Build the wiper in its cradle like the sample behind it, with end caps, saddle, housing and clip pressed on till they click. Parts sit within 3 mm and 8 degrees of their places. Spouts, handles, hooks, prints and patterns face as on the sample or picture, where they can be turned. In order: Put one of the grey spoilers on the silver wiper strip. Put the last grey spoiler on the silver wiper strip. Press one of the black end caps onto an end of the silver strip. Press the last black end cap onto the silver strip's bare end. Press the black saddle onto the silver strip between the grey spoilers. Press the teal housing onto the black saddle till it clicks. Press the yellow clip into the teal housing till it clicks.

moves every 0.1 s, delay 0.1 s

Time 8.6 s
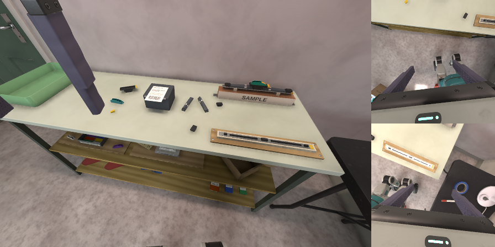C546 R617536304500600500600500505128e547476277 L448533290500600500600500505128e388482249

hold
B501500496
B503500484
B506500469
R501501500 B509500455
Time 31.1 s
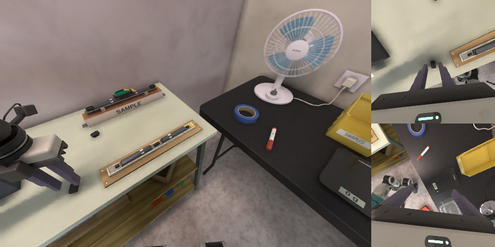C546 R617536304500600500600500505128e547476278 L416600288500600500595500533036e363526235

L500512500e500507502
L500514500e500508502
L500513500500501500500e500506502
L500509500e500503501
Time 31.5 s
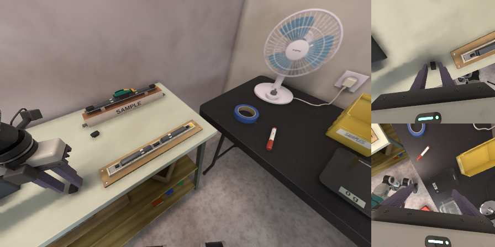C546 R617536304500600500600500505128e547476278 L416604288500600500595500532036e363528235

L500506500
hold
L500501500
L500500500500500500464
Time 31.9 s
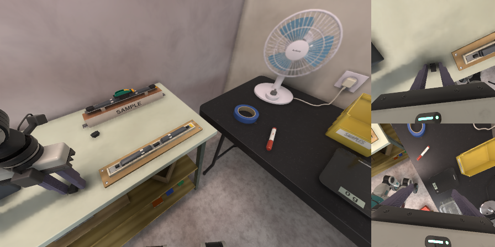C546 R617536304500600500600500505128e547476278 L416607288500600500595500532036e363529236

hold
hold
hold
hold
hold
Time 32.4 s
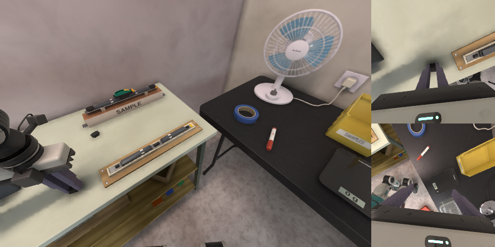C546 R617536304500600500600500505128e547476278 L416607288500600500595500532017e363529236

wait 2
L500492500
L501483500
L504473502500503500500
L509467506500508500500
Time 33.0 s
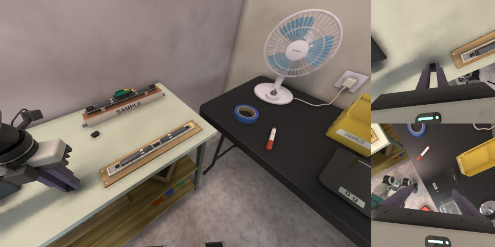C546 R617536304500600500600500505128e547476278 L416602288500600500595500531017e363528235

L524472518500513500500
L540483528499517500500e521469553
L548493532499519500500e530469559
L550498534500520499500e534477555
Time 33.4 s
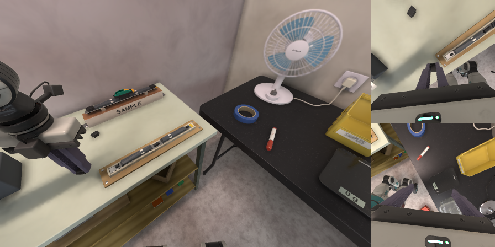C546 R617536304500600500600500505128e547476277 L429591297499600499600501509017e368519249

L550500534501520499500e538485551
L550501534501520499500e540492547
L550501534501520499500e542496542
L550500535501519499500e545498538
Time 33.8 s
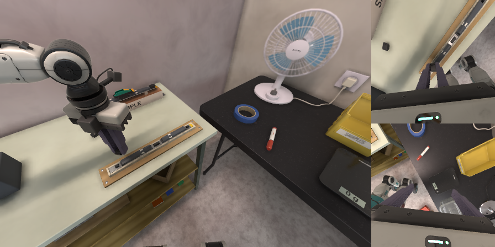C546 R617536304500600500600500505128e547476277 L452591312499600499598500479017e385511273

L550500535501519499500e546502534
L549501534501520499500e548505530
L549501535501520499500e550507526
L549501535501519499500e552509522
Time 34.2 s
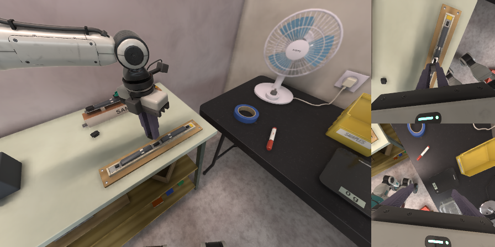C546 R617536304500600500600500505128e547476277 L474591327500600499587500450017e407511289

L549500535502519500500
L547502534502519500500
L539507529501517499500
L528512522501513499500
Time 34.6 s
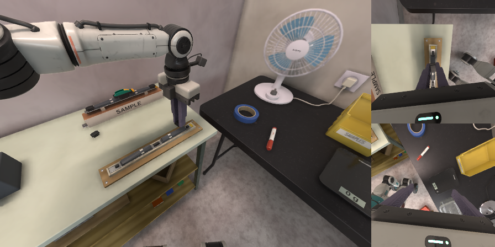C546 R617536304500600500600500505128e547476277 L496591341500600499569499427017e432516297

L515514514502508500500
L504513507502505500500
L499508503
L498503501
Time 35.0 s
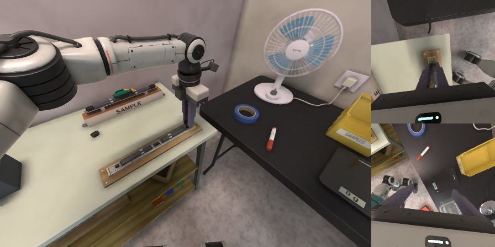C546 R617536304500600500600500505128e547476277 L502597345500600500560500420017e444522299

hold
hold
L499505500
L499509501
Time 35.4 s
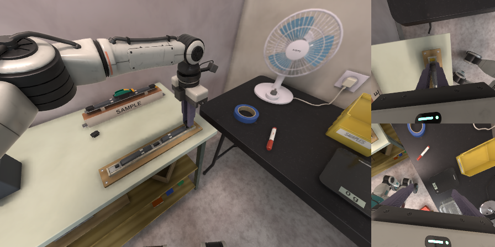C546 R617536304500600500600500505128e547476278 L502597346500600501560500420017e443523299

L500510501
L501508500e501501500
L500508499e502500501
L499508499499500500500
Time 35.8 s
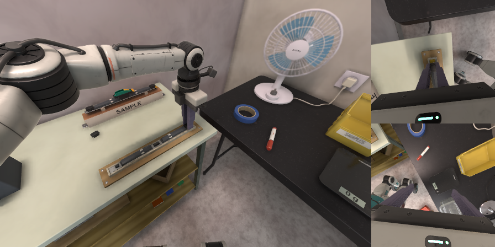C546 R617536304500600500600500505128e547476278 L502601346500600500560500420017e443525299

L499511499
L499515498499500501500
L499516498
hold
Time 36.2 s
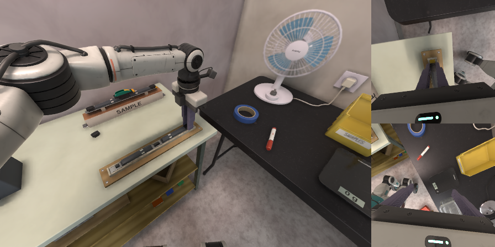C546 R617536304500600500600500505128e547476278 L502602346500600501560501420017e444525299

hold
L499509499
L499503500499500500519
L500502500
hold
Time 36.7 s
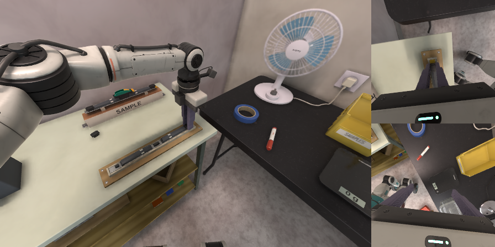C546 R617536304500600500600500505128e547476278 L502602346500600500560500420017e444525299

hold
L500499500
L500492500
L498484500
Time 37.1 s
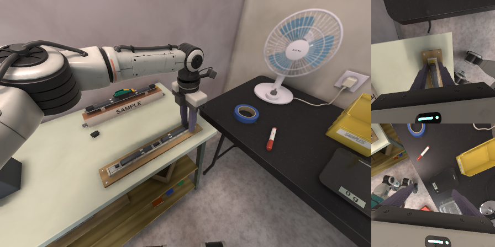C546 R617536304500600500600500505128e547476277 L502602346500600499560500420036e444525299

L488477499500499500500
L476475498500498500500
L460483497500497500500e461483495
L446493496500496500500
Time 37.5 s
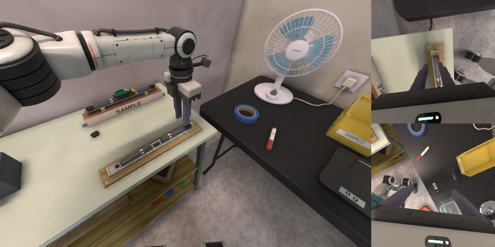C546 R617536304500600500600500505128e547476278 L494592345500600500562500421036e438520298

L440498495500495500500
L439500495499496500500
L440500495499496500500e454496483
L440500495500496501500
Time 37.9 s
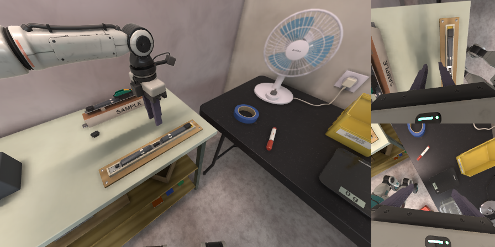C546 R617536304500600500600500505128e547476278 L467591343501600500567500425036e414517294

L440500495500496501500
L440500495499496500500
L440500495499496500500e466501476
L440501496500496501500
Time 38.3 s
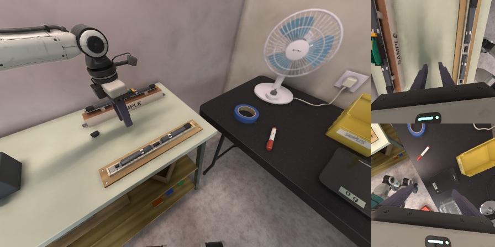C546 R617536304500600500600500505128e547476278 L440591341501600500571500430036e395517284

L441501496500496501500
L442503495499495500500
L454510496500496500500
L468517498500497501500e489505488
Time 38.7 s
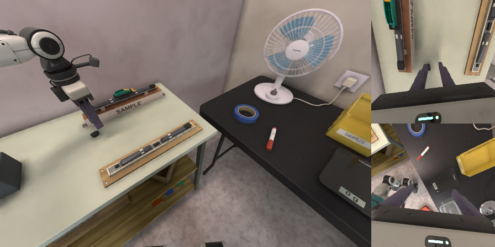C546 R617536304500600500600500505128e547476278 L415592339501600500576499435036e382520273

L483518499
L495514500
L500508500
hold
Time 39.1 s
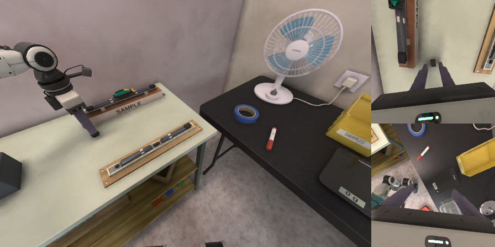C546 R617536304500600500600500505128e547476278 L408599339500600500577500436036e379522270

L501500500
hold
hold
L500506500500499500500
L500512499
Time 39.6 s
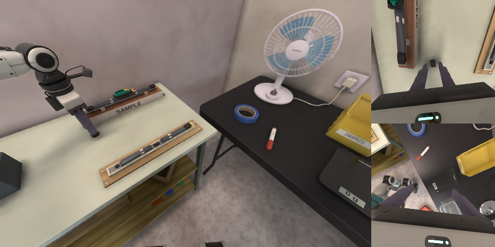C546 R617536304500600500600500505128e547476278 L408600339500600500577500437036e379522270

L500515499
L500514500
L500510500
L500506500
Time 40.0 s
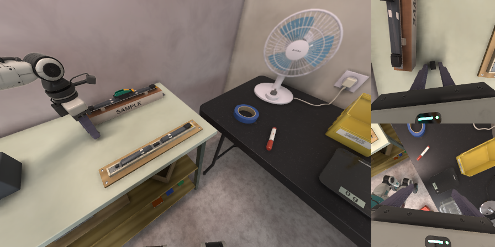C546 R617536304500600500600500505128e547476278 L408606338500600500578500437036e379525271

hold
hold
L500500500500500500463
hold
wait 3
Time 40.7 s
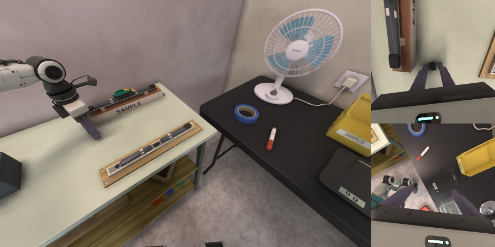C546 R617536304500600500600500505128e547476278 L408607338500600500578500437036e379525271

hold
hold
hold
L500492500
L501483500
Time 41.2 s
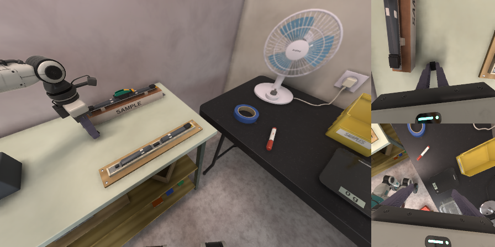C546 R617536304500600500600500505128e547476278 L408607338500600500578500437017e379525271

L504472497500501500500
L509466491500503500500e498486494
L521472478500505500500e495485489
L534484464499507500500
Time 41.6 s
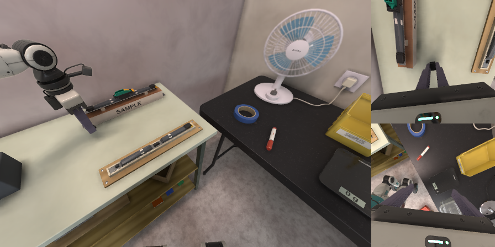C546 R617536304500600500600500505128e547476278 L411595337500600501576500435017e378521269

L541493458499508500500
L542498457499508500500
L542501456499507499500
L541502458499507499500e503494502
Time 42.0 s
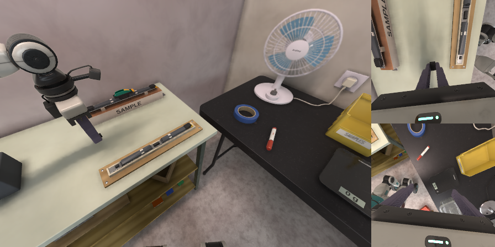C546 R617536304500600500600500505128e547476278 L427591319499600501568501427017e376518265

L535507465499506499500
L527512473499505499500
L515514485499504499500
L506512495
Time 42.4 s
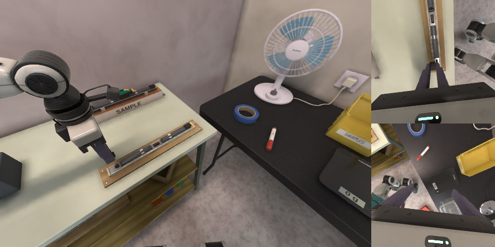C546 R617536304500600500600500505128e547476278 L442594304500600501561501421017e378517266

L502508499
hold
hold
hold
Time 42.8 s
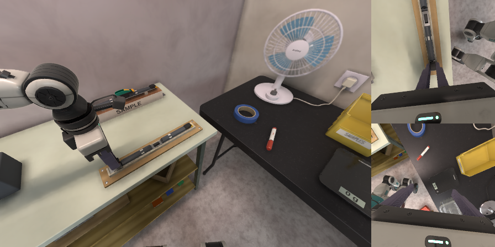C546 R617536304500600500600500505128e547476278 L444597302500600500560500420017e378519268

L499505500
L500509500
L500509500
L500508500
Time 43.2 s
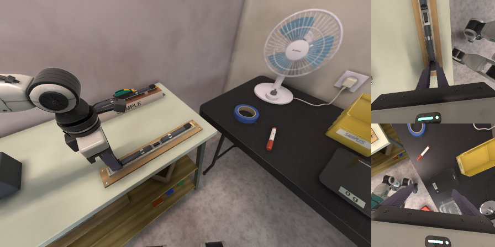C546 R617536304500600500600500505128e547476278 L444600302500600500560500420017e378519268

L500508499
L499508499
L499509498499500500500
L498512497
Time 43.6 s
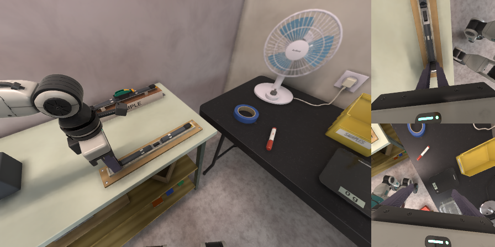C546 R617536304500600500600500505128e547476278 L444602303500600500560500420017e378521268

L498513497
hold
hold
L499508498
L499503499499500500524
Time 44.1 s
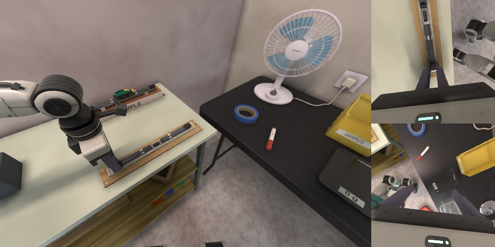C546 R617536304500600500600500505128e547476278 L443602303500600500560500420017e378521268

L500502499
hold
L500502500
hold
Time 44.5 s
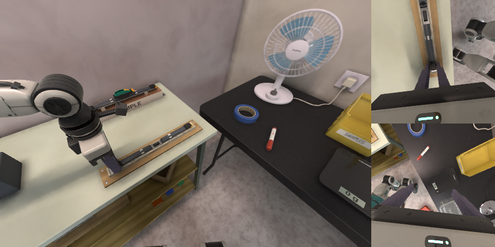C546 R617536304500600500600500505128e547476278 L444602302500600500560500420032e378521268

hold
L500498500
L500492500e501493499
L500483500
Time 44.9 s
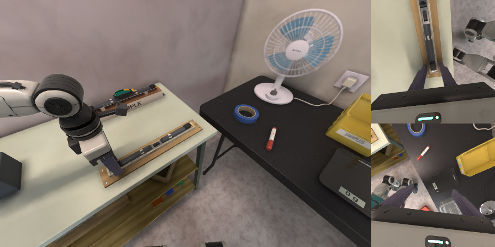C546 R617536304500600500600500505128e547476278 L444602302500600500560499420041e378521268

L499472500
L495463499500499500500
L481462495500497500500
L464467491500496501500
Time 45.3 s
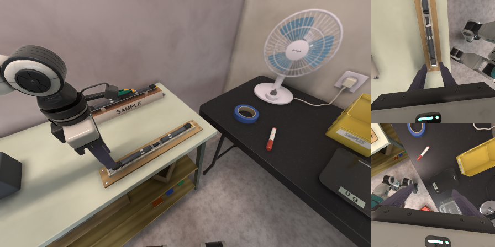C546 R617536304500600500600500505128e547476278 L442588302500600500561500421041e377516265

L451481489500495501500
L444495487500495500500
L441501486499495500500
L441501486499495501500
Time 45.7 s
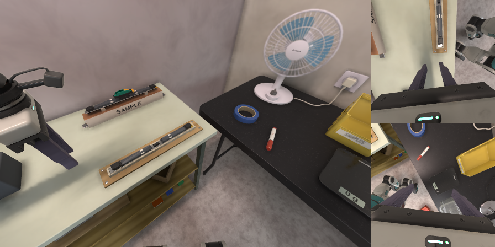C546 R617536304500600500600500505128e547476278 L419581297501600501567500426041e367521247

L442500487500495501500
L441500487500495501500
L440501487499495501500
L441501487499495501500
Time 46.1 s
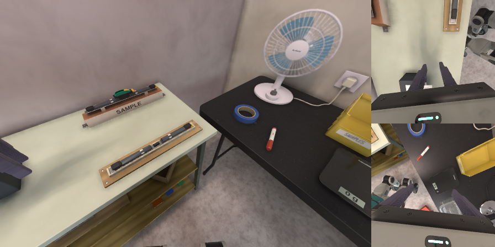C546 R617536304500600500600500505128e547476278 L393581291501600500572499431041e361531227

L441501486500495502500e502516474
L440501486500495502500e503516479
L440500487500495501500e502512485
L441500487500495501500e502508489
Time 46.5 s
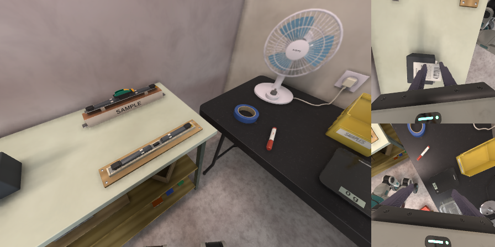C546 R617536304500600500600500505128e547476278 L367581285501600500577499437041e362538215

L440501487499494502500
L440501487499494502500
L440501487500495501500
L440500487500495502500
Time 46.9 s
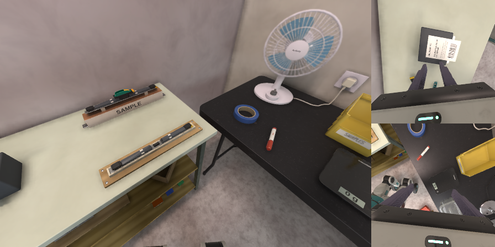C546 R617536304500600500600500505128e547476278 L342582278502600500582499443041e362540211

L440500487500495502500
L440501488500495502500
L443510489500495502500
L451521490499495502500
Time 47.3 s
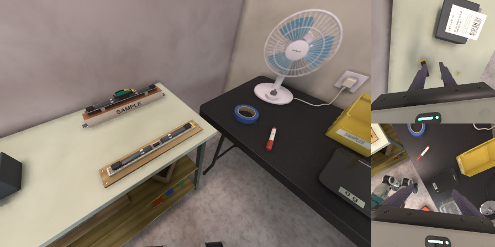C546 R617536304500600500600500505128e547476278 L316582273502600501587499450041e361537216

L468530494499496502500
L485533498500497503500
L494526500500498502500
L498516500500498501500
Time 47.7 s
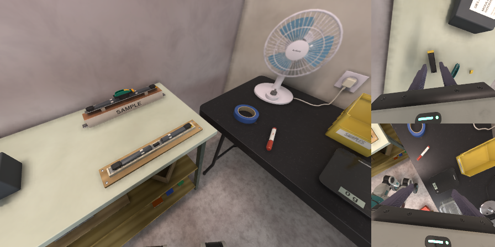C546 R617536304500600500600500505128e547476278 L305595270501600500589499455041e361534222

L499508501500499501500
hold
hold
hold
L500505501
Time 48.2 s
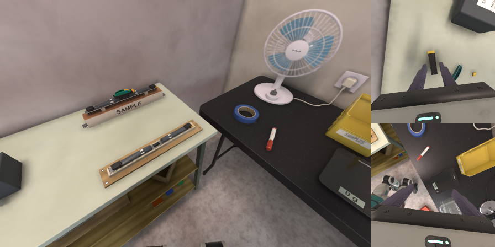C546 R617536304500600500600500505128e547476278 L304598270500600500590500456041e361535221

L500511501
L499513500
L499512500
L500509500
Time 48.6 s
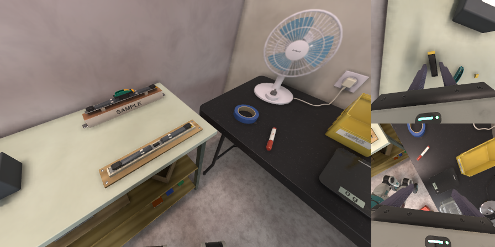C546 R617536304500600500600500505128e547476278 L304602270500600500590500456041e361535222

L500505500
L500502500
hold
hold
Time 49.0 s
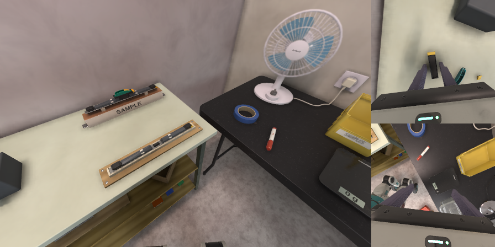C546 R617536304500600500600500505128e547476278 L304605270500600500590500456041e361535222

L500500500500500500460
L500500500500500500460
L500500500500500500460
L500500500500500500465
hold
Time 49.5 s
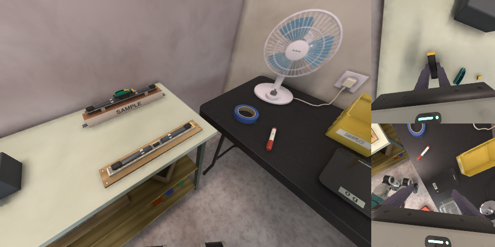C546 R617536304500600500600500505128e547476278 L304605270500600500590500456022e361535222

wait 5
L500492500
L500482500
L500470500
L502460500
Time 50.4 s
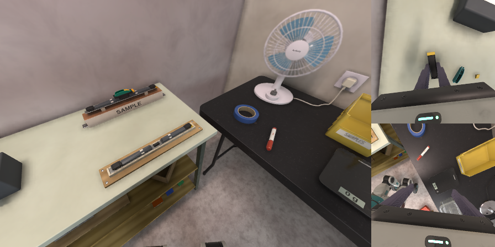C546 R617536304500600500600500505128e547476278 L304601270500600500590500456022e361535222

L512453504499502500500
L525453508499504500500
L541470513499505501500
Re500501500 L555489517499505500500e501512485
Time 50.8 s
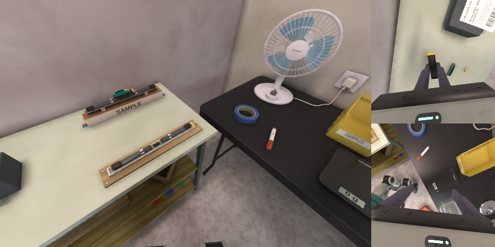C546 R617536304500600500600500505128e547476278 L309581272500600500588500453022e361534221

L561498519498504499500
L562500520499504499500
L563501519499505499500
L563501520499505498500
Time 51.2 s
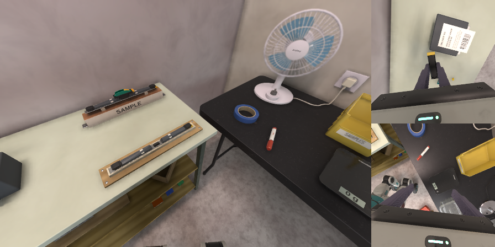C546 R617536304500600500600500505128e547476278 L334578280497600498585502448022e362537216

L563501520499505498500
L563501520499505499500
L563502519499504499500
L563502519499504499500
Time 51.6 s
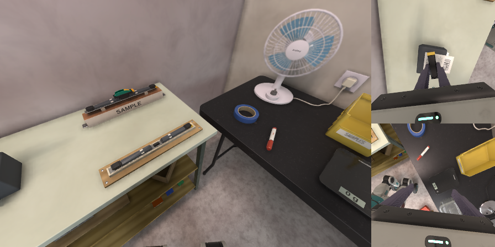C546 R617536304500600500600500505128e547476278 L361578289497600497581501442022e361535219

L563501519500505499500
L563501519500505499500e505480533
L563501520499504499500e507477538
L563500520499504499500e512477544
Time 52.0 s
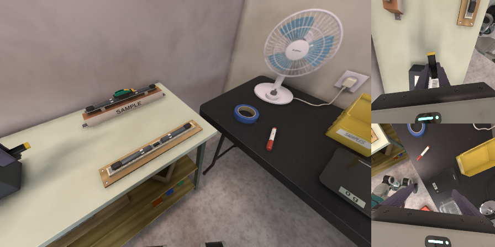C546 R617536304500600500600500505128e547476278 L388578297496600497577501436022e362528232

L563502518499505499500e516477545
L563501518499505499500e521479547
L563501518499504499500e526480548
L562502519499504499500e531482547
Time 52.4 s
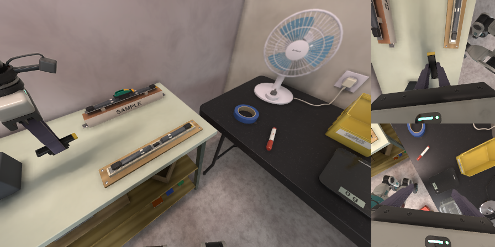C546 R617536304500600500600500505128e547476278 L415578306495600496572501431022e369518252

L562501519500505499500e536485546
L562501519500505500500e541488545
L562501519499504500500e546489542
L562503519499504499500e549493538
